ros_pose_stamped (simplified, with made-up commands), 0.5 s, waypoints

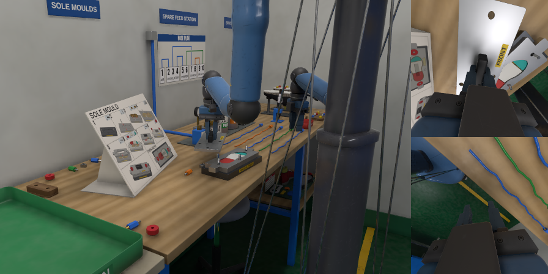R 334 -260 113, 1 -1 -100, 99 -17 1, 38. L 403 135 110, 0 0 -100, -64 -77 0, 18. Base. Camera -734 845 477, 83 -50 -27, -51 -86 1
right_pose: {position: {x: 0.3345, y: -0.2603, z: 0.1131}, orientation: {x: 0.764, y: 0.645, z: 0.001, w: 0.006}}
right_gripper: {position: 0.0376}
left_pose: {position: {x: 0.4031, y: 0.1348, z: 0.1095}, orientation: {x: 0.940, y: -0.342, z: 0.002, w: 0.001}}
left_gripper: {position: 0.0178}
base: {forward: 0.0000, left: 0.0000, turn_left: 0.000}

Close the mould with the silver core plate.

right_pose: {position: {x: 0.3341, y: -0.2604, z: 0.1132}, orientation: {x: 0.764, y: 0.645, z: 0.001, w: 0.006}}
left_pose: {position: {x: 0.3126, y: 0.0960, z: 0.1068}, orientation: {x: 0.837, y: -0.548, z: 0.000, w: 0.002}}
left_gripper: {position: 0.0058}
base: {forward: -0.0001, left: 0.0001, turn_left: 0.000}
